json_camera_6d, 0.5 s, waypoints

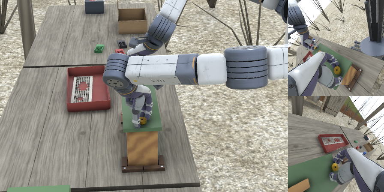R -23 -66 1642, 1 89 45, -66 -33 67, 38, tips 15 20 124, 24 73 126, 6 74 125, -10 40 63, -22 39 57. L -8 68 1383, 2 89 45, -37 43 -82, 38, tips 15 -20 124, 24 -73 126, 6 -73 126, -10 -40 65, -21 -39 58. Base. Camera 850, -1 -89 -45
{"right": {"position": [-0.023, -0.066, 1.642], "rotation": [-0.748, 0.309, -0.587, -0.663, -0.332, 0.671], "gripper": 0.038, "thumb": [0.015, 0.020, 0.124], "index": [0.024, 0.073, 0.126], "middle": [0.006, 0.074, 0.125], "ring": [-0.010, 0.040, 0.063], "little": [-0.022, 0.039, 0.057]}, "left": {"position": [-0.008, 0.068, 1.383], "rotation": [0.927, 0.151, -0.342, -0.374, 0.428, -0.823], "gripper": 0.038, "thumb": [0.015, -0.020, 0.124], "index": [0.024, -0.073, 0.126], "middle": [0.006, -0.073, 0.126], "ring": [-0.010, -0.040, 0.065], "little": [-0.021, -0.039, 0.058]}, "base": [0.000, 0.000, 0.000]}

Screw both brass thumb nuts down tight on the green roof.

{"right": {"position": [-0.022, -0.067, 1.643], "rotation": [0.188, 0.439, -0.878, -0.982, 0.097, -0.162], "gripper": 0.038, "thumb": [0.015, 0.020, 0.124], "index": [0.024, 0.073, 0.126], "middle": [0.006, 0.074, 0.125], "ring": [-0.010, 0.040, 0.065], "little": [-0.021, 0.040, 0.059]}, "left": {"position": [-0.007, 0.065, 1.384], "rotation": [0.790, -0.292, 0.538, 0.613, 0.358, -0.705], "gripper": 0.038, "thumb": [0.015, -0.020, 0.124], "index": [0.024, -0.074, 0.126], "middle": [0.006, -0.073, 0.126], "ring": [-0.010, -0.040, 0.065], "little": [-0.021, -0.039, 0.059]}, "base": [0.000, 0.000, 0.000]}
